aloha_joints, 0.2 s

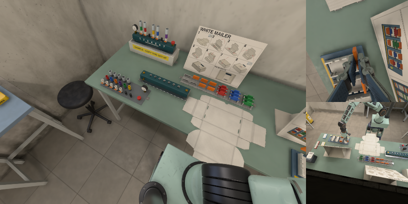R joints 70 56 38 75 -36 62 -115, 427 -451 112, -1 1 -100, 100 -4 -1, 7. Torso joints 401. Base. Camera -21 167 702, 45 25 -86, 48 -88 0
[1.230, 0.976, 0.672, 1.309, -0.628, 1.082, -2.001, 0.05, 0.401, 0.000, 0.000, 0.000]

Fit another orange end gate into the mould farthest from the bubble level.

[1.244, 1.034, 0.657, 1.225, -0.641, 1.093, -2.060, 0.00, 0.401, 0.000, 0.000, 0.000]
